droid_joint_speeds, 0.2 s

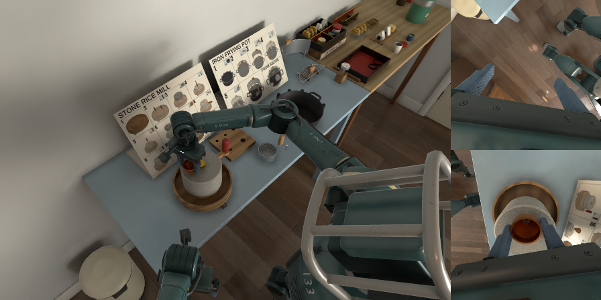R joints 94 31 -88 72 -87 96 135, 561 -193 192, -2 0 -100, 100 -7 -2, 51. L joints 125 42 -112 122 -67 80 0, 360 147 233, 0 1 -100, -95 -31 0, 110. Torso joints 428. Base. Camera 214 267 1032, 25 -55 -80, -90 -44 1

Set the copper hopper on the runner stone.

[-0.04, 0.00, -0.01, 0.01, -0.02, -0.04, 0.01, 0.59, 0.00, 0.00, 0.00, 0.00, 0.00, 0.00, 0.00, 0.00, 0.000, 0.000, 0.000, 0.00]
